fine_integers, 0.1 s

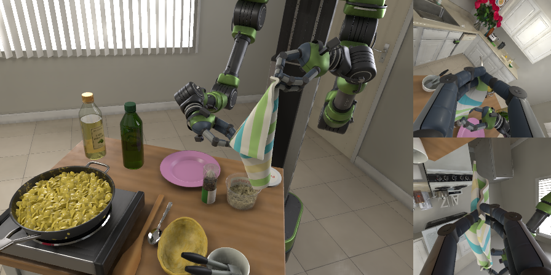R 724 -17 258, 13 96 -24, -99 15 6, 0, tips 0 -8 146, 12 4 147, -12 4 147. L 765 85 492, 85 -46 -26, -24 -77 59, 0, tips 0 5 143, 12 -2 143, -12 -9 147. Camera 1449 206 725, -79 -34 -52, -43 90 7
72399,-1732,25768,-12291,15088,10387,0,0,-833,14562,1152,403,14717,-1151,409,14709,76493,8510,49234,20645,1589,13368,0,0,550,14291,1152,-243,14328,-1152,-945,14659

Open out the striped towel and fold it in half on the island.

74043,-4608,26645,-14288,14606,8524,0,0,2124,12715,1152,-1967,13360,-1151,-1990,13351,76844,9972,47476,21040,3416,12846,0,0,-203,13933,1152,-52,14228,-1152,103,14186
